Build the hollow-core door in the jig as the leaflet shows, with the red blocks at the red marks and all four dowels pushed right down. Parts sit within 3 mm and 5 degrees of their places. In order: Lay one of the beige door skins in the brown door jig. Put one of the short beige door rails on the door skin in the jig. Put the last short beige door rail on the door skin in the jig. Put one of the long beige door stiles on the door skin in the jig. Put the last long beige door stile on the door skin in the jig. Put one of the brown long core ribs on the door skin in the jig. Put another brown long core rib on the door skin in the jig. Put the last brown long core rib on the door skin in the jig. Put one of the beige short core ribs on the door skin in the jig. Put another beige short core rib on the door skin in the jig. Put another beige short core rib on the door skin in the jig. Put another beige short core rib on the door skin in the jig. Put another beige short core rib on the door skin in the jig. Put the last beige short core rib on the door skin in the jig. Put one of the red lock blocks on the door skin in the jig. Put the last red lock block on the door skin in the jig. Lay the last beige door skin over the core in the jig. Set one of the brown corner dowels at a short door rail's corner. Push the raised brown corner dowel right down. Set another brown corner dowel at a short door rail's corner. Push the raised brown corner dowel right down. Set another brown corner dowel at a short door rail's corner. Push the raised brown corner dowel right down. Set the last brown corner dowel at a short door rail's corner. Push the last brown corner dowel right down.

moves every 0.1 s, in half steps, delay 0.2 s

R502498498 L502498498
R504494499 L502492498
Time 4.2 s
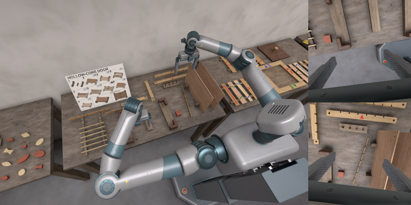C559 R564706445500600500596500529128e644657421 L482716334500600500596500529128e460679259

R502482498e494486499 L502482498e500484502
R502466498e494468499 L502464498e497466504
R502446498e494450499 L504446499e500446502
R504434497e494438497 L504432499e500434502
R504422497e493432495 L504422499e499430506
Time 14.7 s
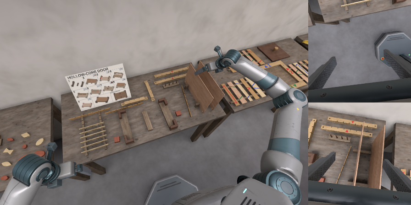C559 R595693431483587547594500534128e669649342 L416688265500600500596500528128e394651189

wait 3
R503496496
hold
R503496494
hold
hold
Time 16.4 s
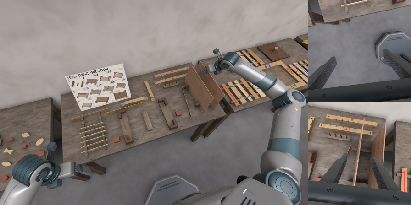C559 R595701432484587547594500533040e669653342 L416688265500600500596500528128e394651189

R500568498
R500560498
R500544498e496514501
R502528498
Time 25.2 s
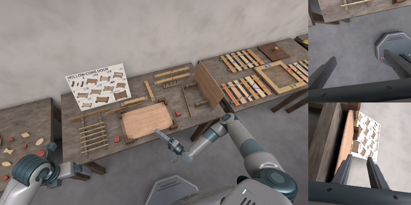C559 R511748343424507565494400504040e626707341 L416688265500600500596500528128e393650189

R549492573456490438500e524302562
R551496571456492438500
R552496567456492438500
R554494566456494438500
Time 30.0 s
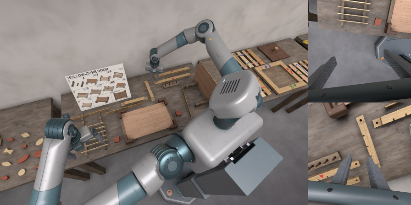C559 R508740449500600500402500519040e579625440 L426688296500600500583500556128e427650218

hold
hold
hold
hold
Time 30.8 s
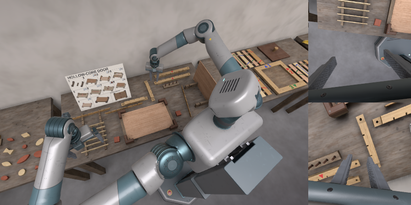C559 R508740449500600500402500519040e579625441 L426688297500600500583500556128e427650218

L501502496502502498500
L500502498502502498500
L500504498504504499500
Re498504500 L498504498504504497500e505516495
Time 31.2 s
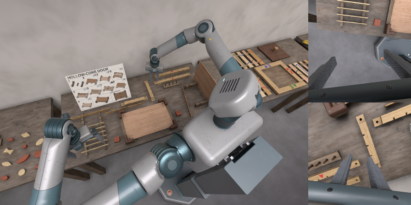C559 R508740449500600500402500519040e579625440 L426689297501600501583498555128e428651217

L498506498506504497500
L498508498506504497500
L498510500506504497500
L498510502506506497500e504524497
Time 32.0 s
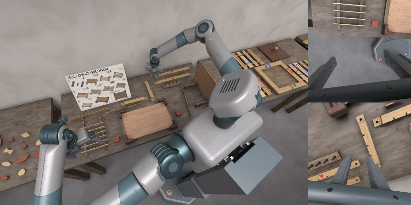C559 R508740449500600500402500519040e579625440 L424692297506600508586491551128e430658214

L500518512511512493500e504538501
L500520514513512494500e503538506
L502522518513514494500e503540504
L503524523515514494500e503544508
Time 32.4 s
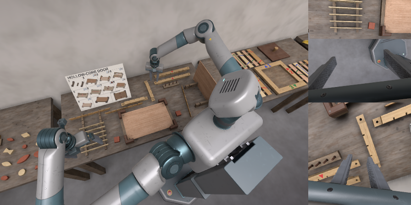C559 R508740449500600500402500519040e579624441 L424695298510599513588486545128e431664214

L502522527515516494500e500544512
L504522533515516494500e498544516
L505522537517518494500e497548522
L509524542517520494500e497552524
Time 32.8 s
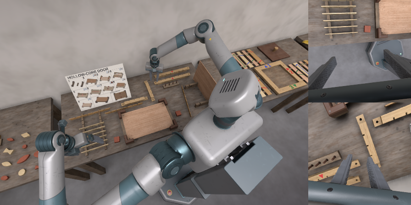C559 R508740449500600500402500519040e579625441 L423699302515597519591479536128e432671215

L510524548519522494500e496552528
L511522552519522494500e493550535
L512520558519524496500e490548541
L516518565521526497500e487546549
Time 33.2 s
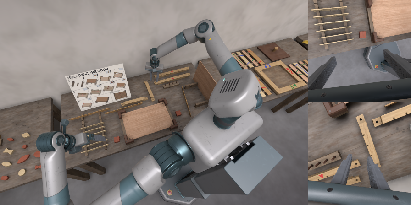C559 R508740449500600500402500519040e579625440 L424703309521594526593473524128e431679219

L517516571520528499500e485544554
L520514575520530499500e484544558
L522510580520530499500e484544562
L525506584522532501500e483540570
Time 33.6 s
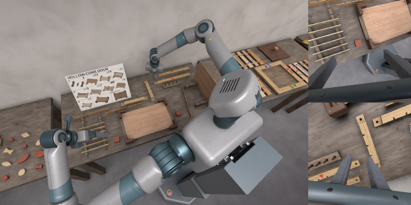C559 R508740449500600500402500519040e579625440 L426706319527591532595469507128e429687227

L527504586522532501500e482538574
L532500589520534503500e479530580
L536498592518534502500e478528586
L540496594518534502500e478520590
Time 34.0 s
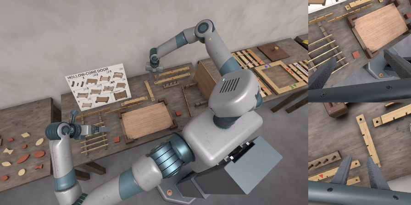C559 R508740449500600500402500519040e579624440 L430708332533587537594469487128e427693238

L546496595516534504500e477516594
L552494596516534504500e479512596
L558492595512534504500e479504600
L564492591509536505500e480500606
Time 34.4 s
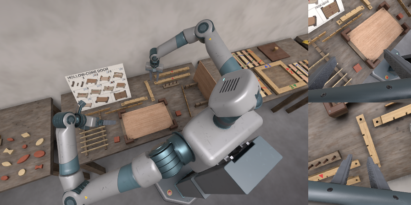C559 R508740449500600500402500519040e579624440 L435708345539584537591472469128e424695249

L567490588507536505500e480492606
L569490584505534507500e482486607
L570488580505534509500e484478605
L571486576503534510500e486470605
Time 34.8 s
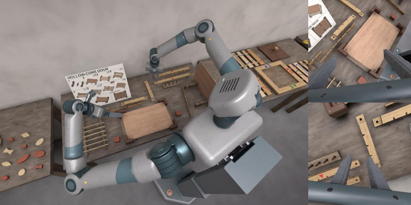C559 R508740449500600500402500519040e579624440 L445707362544583533582476448128e420694269

L571486570502534512500e488464603
L568486566500532514500e490458604
L565486559500530514500e493454598
L559486554500530516500e494448592
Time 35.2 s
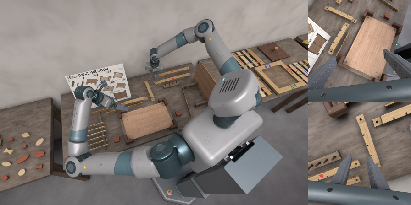C559 R508740449500600500402500519040e579624440 L456705374545585525572481433128e418689285

L556486550500530518500e496444588
L552486545499528520500e499440587
L547486541497526520500e501440581
L542486534497524520500e504434577
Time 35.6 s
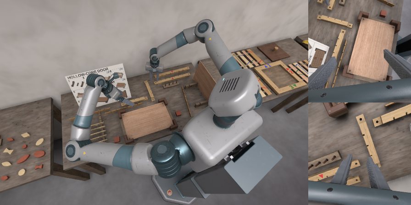C559 R508740449500600500402500519040e579624440 L465704382541589518562487422128e417680299

L536486531497524522500e506432573
L529488526497522522500e507432566
L525488524497520522500e510434562
L519490521495518522500e511436556
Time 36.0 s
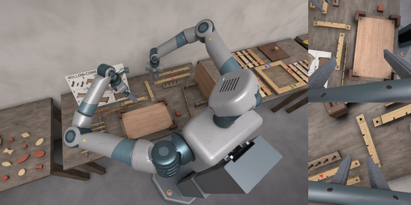C559 R508740449500600500402500519040e579624440 L471702388534593512553491415128e417672308

L516490518495518522500e513436554
L512490516495516520500e512436546
L508490515497514520500e513442540
L506490513497512520500e512444534
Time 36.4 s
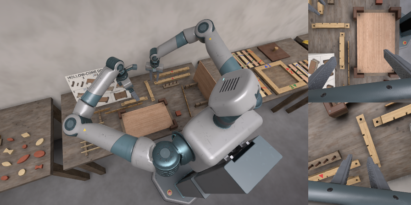C559 R508740449500600500402500519040e579624440 L475701392522597506543495410128e419659319

L505490511498512518500e514448534
R502500498 L501492508498510518500e512452528
L499490508498508516500e513460526
L497490506498506514500e515462526
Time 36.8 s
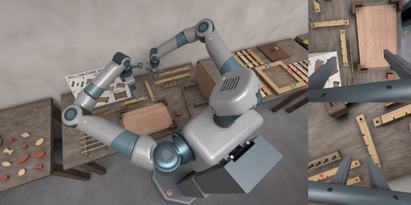C559 R509740449500600500402500519040e579624440 L475700394512599503537498407128e421650324

L497492504496506512500e511466520
L498492502497506510500e510468515
L498492502499504510500e510474515
L498494502499504508500e508482513
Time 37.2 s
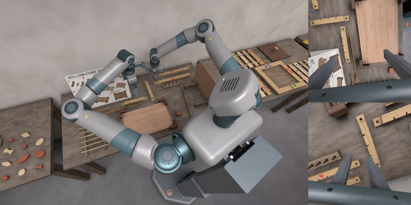C559 R509740449500600500402500519040e579624440 L475699395505600501534499406128e423646326

L500494502499502506500
hold
hold
L500498498
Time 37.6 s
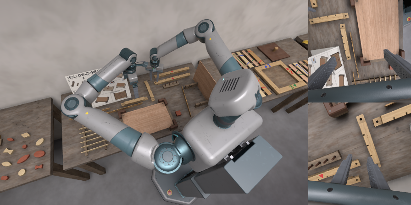C559 R509740449500600500402500519040e579624440 L474698396501600500531500405128e424642328

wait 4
L504496497
hold
hold
hold
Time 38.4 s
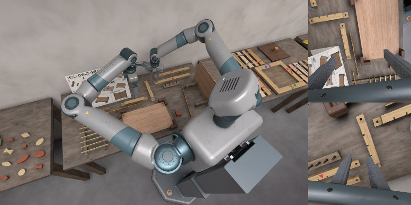C559 R509740449500600500402500519040e579624440 L474698396500600500531500405128e424641328

hold
L496534514500500500460
L490574531500500500460
L485618548500500500460
L480642560500500500460e520578535
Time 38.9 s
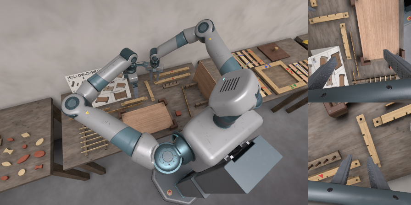C559 R509740449500600500402500519040e579624440 L474699396500600500531500405111e424642328

L479658564502500502460e522584533
L477664564502500502479e527586536
L480666560
L480658556
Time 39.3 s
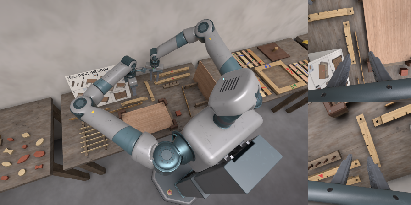C559 R508740450500600500402500519040e579624440 L470725407500600499531499405038e427656334

L486634543
L490604527
L494564513
hold
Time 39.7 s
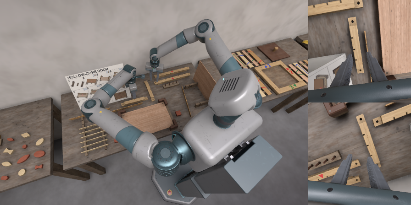C559 R509740450500600500402500519040e579624440 L468746414500600499531499405038e431667338

hold
hold
hold
L502532500
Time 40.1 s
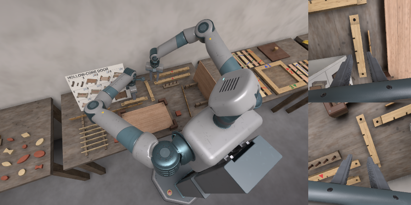C559 R509740449500600500402500519040e579624440 L467752416500600500531500405038e433671339

L502564502
L502590502e521548509
L500590502e523546511
L502572500
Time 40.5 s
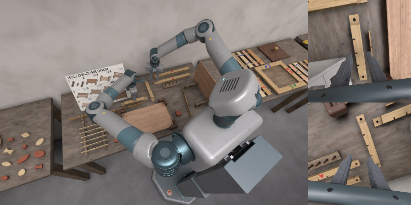C559 R509740449500600500402500519040e579624440 L467760416500600500531500405038e435676339

L502550498
L502526498
hold
hold
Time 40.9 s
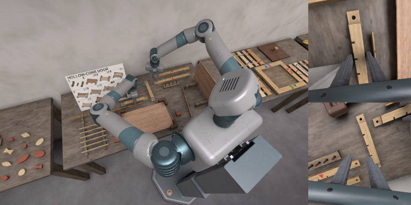C559 R509740449500600500402500519040e579624440 L467770416500600500531500405038e437680340

L500500498500500500462
hold
hold
hold
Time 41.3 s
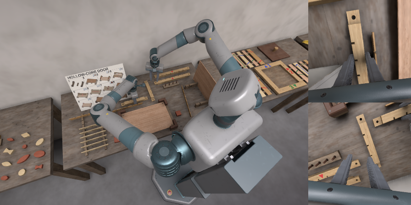C559 R509740449500600500402500519040e579624440 L467770416500600500531500405027e437681340

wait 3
L502464498
L501430496
L499396492502504500500
L497386475500512500500
L492406440500540500500
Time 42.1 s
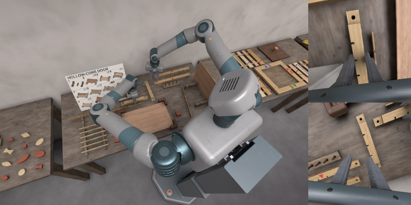C559 R508740450500600500402500519040e579624440 L467764416500600500531500405027e435677339

L484432405498572500500e445452432
L477460374498596500500
L473476355498610500500
L472486347498614500500
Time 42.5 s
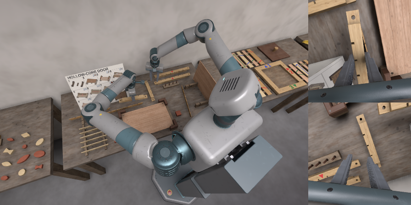C559 R509740450500600500402500519040e579624440 L466751410500600501515501401027e429670333

L475496343498616500500
L475502343498616500500
L474508345498616500500e459482367
L477510356498608500500e468482375
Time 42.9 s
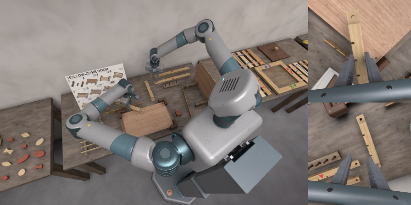C559 R508740449500600500402500519040e579624440 L461748384499600501449500414027e417666309

L480514374498596500500e478486392
L488522410498568500500
L493528445498540500500
L498522473
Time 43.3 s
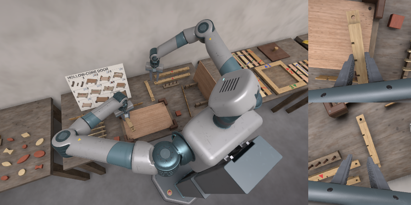C559 R508740449500600500402500519040e579624440 L457750364500600501413500451027e412663294

L501512492
hold
L502500498
hold
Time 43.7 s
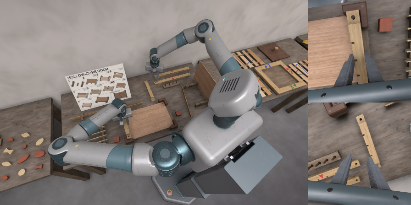C559 R508740449500600500402500519040e579624440 L456754357500600500406500467027e412664288

hold
L502502500
L502506500
L502512500
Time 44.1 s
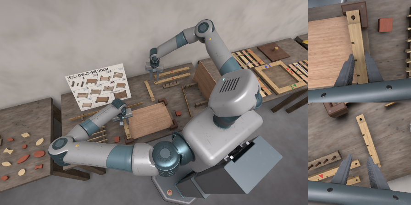C559 R508740449500600500402500519040e579624440 L456754357500600500406500467027e412664288

L502518498500502500500
L502526498
L502532498
L502536500500500500500
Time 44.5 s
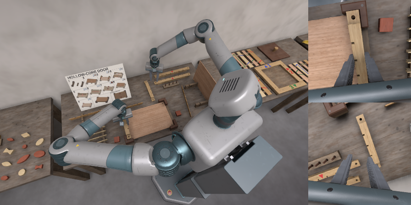C559 R508740449500600500402500519040e579624440 L455757357500600500406500467027e412666288

L502534500
L502524498
hold
hold
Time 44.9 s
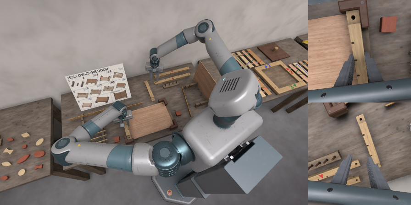C559 R508740449500600500402500519040e579624440 L455762357500600500405500467027e412668289

L502500498
hold
hold
L502500498500500500513
hold
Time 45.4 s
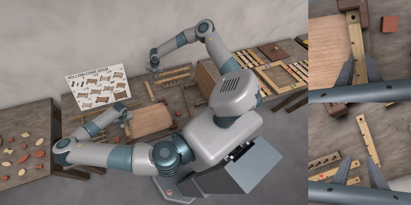C559 R508740449500600500402500519040e579624440 L455763357500600500405500467027e413669288

hold
hold
R523496495500514500500e519506509 L504478501
R556496485500536500500e557512524 L504444503
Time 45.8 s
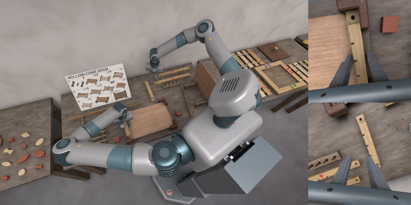C559 R508740449500600500402500519040e579624440 L455764357500600500405500467040e413669288

R596496477500564500500e604520538 L511418522500500500516
R632496467500586500500e643532545 L529412554
R652498462500602502500e672550545 L548428593
R663500461500610502500e683560537 L564450628
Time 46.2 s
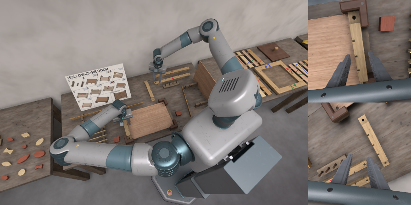C559 R517740447500600500408500539040e586625443 L456756358500600500406500467057e412666288

R665504461500614500500e674552523 L571470647
R665508461500614500500e664536508 L576480655
R663512459498612500500e664542496 L578488656
R661516457498612500500e661542485 L578490656
